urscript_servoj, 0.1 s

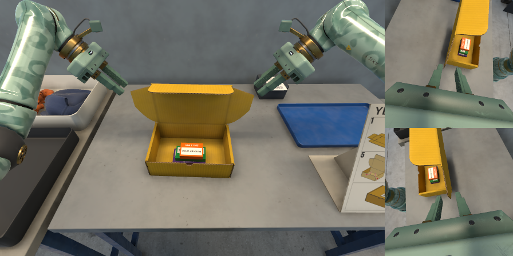R joints 88 40 -66 69 143 -104 -28, 584 -199 234, 1 62 -78, 100 -1 0, 32. L joints 72 25 -23 64 133 -141 -8, 592 208 232, -1 -62 -78, -100 1 0, 30. Torso joints 338. Base. Head 0 46. Camera 147 0 515, 70 0 -72, 0 -100 0
servoj([1.5372, 0.7035, -1.1443, 1.2049, 2.5009, -1.8183, -0.4855]) # right
rq_move(180) # right
servoj([1.2615, 0.4299, -0.3970, 1.1203, 2.3212, -2.4660, -0.1444]) # left
rq_move(185) # left
set_torso([0.338])
set_base([0.000, 0.000, 0.0000])
set_head([-0.0018, 0.7998])

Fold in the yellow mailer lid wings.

servoj([1.5270, 0.7253, -1.1391, 1.2441, 2.4803, -1.7892, -0.4748]) # right
servoj([1.2777, 0.4172, -0.4052, 1.0951, 2.3151, -2.4744, -0.1523]) # left
set_base([0.000, 0.000, -0.0004])
